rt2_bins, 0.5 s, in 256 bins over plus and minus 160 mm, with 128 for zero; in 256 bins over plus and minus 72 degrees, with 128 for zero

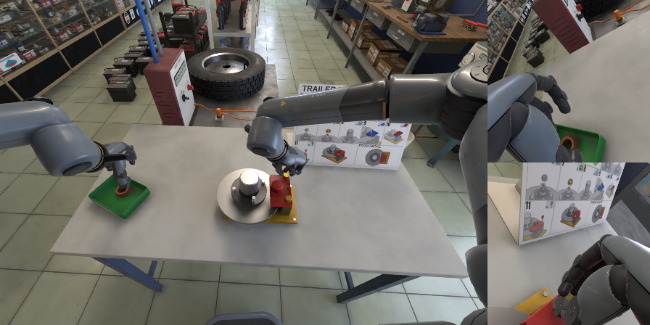R 528 -151 972, -1 1 -100, 36 -93 -1, 7, tips 21 35 121, 24 52 120, 6 66 124, -14 43 57. L 491 304 1036, 1 0 -100, -97 -26 -1, 29, tips 18 -16 108, 27 -78 109, 6 -44 75, -13 -40 66. Head -2 49. Camera 130 -2 1479, 66 -3 -75, -4 -100 0

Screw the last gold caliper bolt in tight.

0 125 127 127 129 127 232 246 128 128 127 128 131 130 128 128 128 128 128 128 129 126 128 128 128 128 178 128 128 128 128 128 128 128 128 128 128 128 128 128 128
